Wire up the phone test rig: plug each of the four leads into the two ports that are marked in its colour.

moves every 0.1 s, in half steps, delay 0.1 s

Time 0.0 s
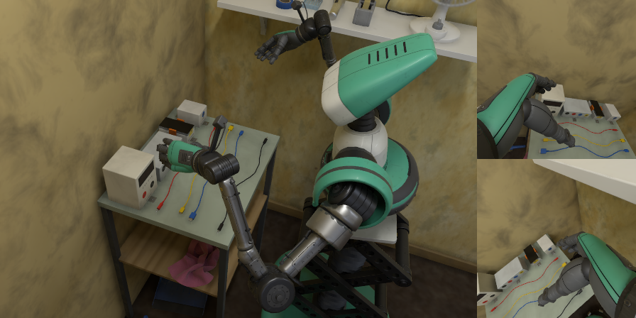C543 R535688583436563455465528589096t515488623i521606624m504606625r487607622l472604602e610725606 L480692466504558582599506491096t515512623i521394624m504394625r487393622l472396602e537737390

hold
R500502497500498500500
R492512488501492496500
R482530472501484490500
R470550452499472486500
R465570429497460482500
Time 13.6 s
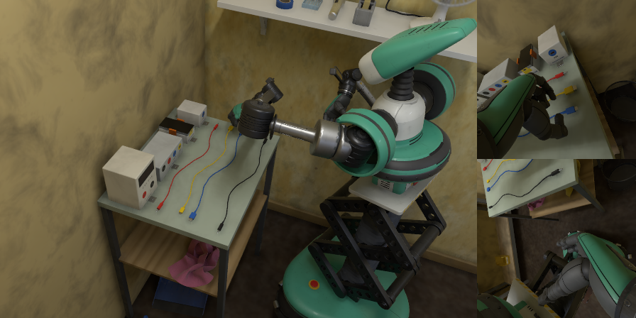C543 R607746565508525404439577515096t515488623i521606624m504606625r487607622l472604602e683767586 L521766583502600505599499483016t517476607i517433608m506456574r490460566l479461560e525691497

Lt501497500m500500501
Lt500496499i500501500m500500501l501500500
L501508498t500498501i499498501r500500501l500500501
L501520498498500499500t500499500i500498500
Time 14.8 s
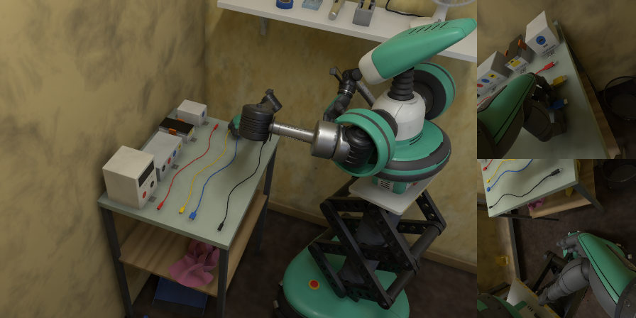C543 R607746565508525404439577515096t515488623i521606624m504606625r487607622l472604602e683767586 L522779583502600504598499483011t517472606i518434607m506457574r490460566l479461560e526696500

hold
Lt500496501i500504501
hold
Lt500496500i500504500
Lt501497500i501505500
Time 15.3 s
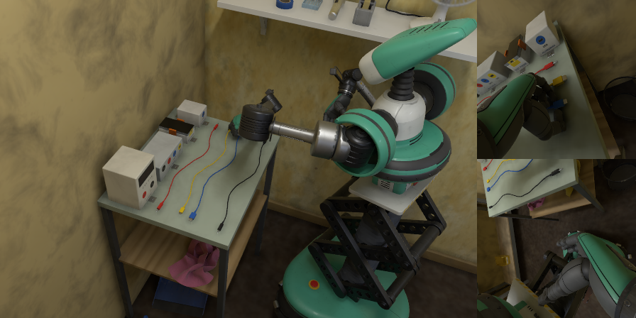C543 R607746565508525404439577515096t515488623i521606624m504606625r487607622l472604602e683767586 L522779583501600504598499483007t517469607i518437608m506457574r490460566l479461560e526696501

Li501505500
Lt500498500
Lt500498500i500505500
Lt500501500i500501500
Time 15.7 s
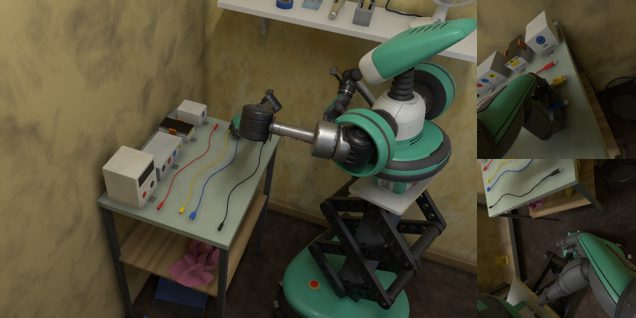C543 R607747565508525404439577515096t515488623i521606624m504606625r487607622l472604602e683767586 L521779583501600504598499483003t518467607i519441608m506457574r490460566l479461560e526696501

L501504498t500499499i500502499m500500499r500500498l500500499
Lt501498498i501503498m500500497r500500497l500500497
Lt501496498i501504498l501500497
Lt500497499m500500497r500500497
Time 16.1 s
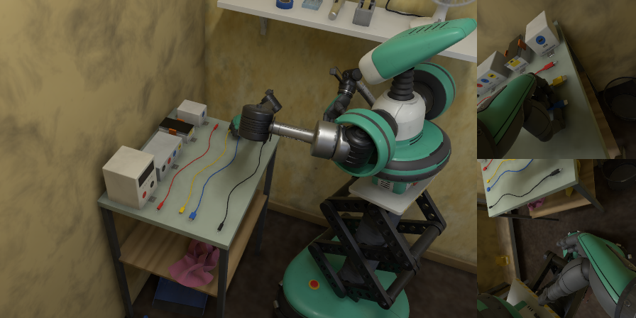C543 R607747565508525404439577515096t515488623i521606624m504606625r487607622l472604602e683767586 L521779583501600504598500483002t518466606i519442607m506457572r490460564l479461558e526696501

Li500504499m500500497r500500497l501499497
Lm500500497
Lm500500497r500500497
Lm500500497r500500497l500500498
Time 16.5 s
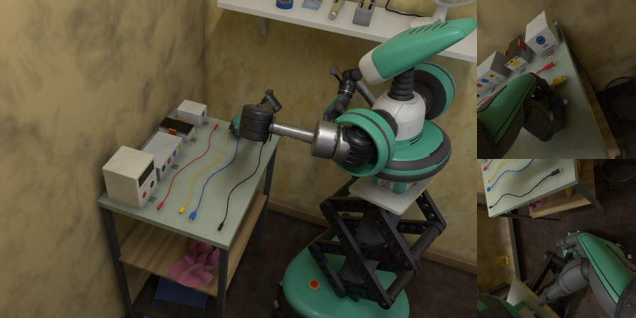C543 R607746565508525404439577515096t515488623i521606624m504606625r487607622l472604602e683767586 L521779584501600504598500483002t518466606i518442607m506457569r490460561l479460555e526696501

L501498498
L501494498m500499498r500499498l500499498
L503486500
L501478498500498500500
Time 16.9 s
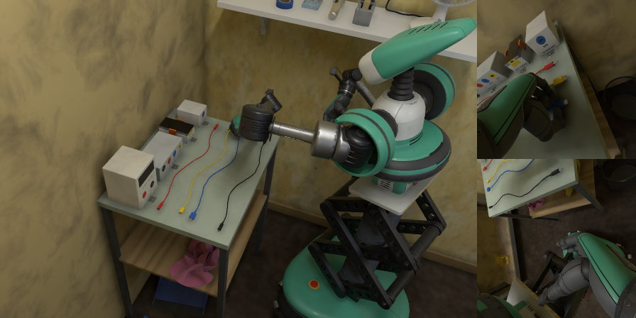C543 R607747565508525404439577515096t515488623i521606624m504606625r487607622l472604602e683767586 L522778583501600504598499483002t518466606i518442608m506456566r491460558l479460553e526696500

L498474499500494500500m500500499r499498499
L495474496500486500500
L491476492500470500500
L486476488500456500500
